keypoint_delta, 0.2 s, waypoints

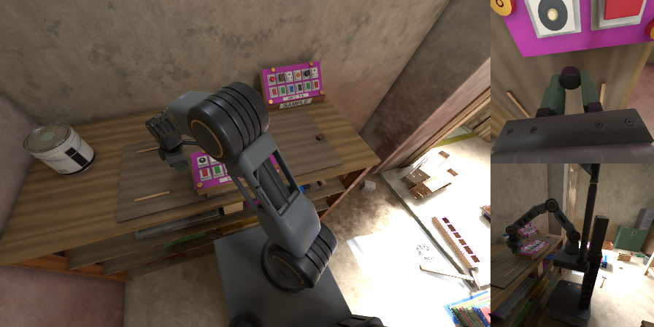R -239 583 410, 0 100 0, 34 0 -94, 25. Base. Camera 677, 0 82 57, 100 0 0

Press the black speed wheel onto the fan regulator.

R578474526508500476491500522 B500500500
